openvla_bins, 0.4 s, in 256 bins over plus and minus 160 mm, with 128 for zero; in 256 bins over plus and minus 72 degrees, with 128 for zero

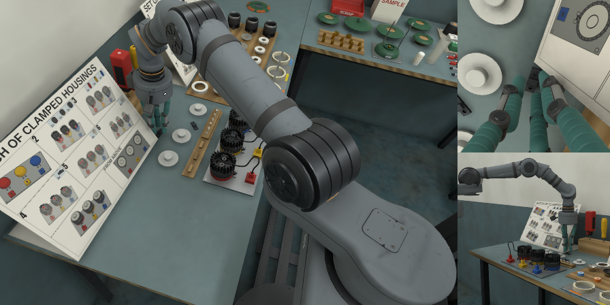R -217 -78 921, -10 62 78, -72 49 -49, 21. Base. Camera 1521, 10 -62 -78

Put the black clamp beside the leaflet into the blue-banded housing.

127 132 133 128 128 128 14 128 128 128
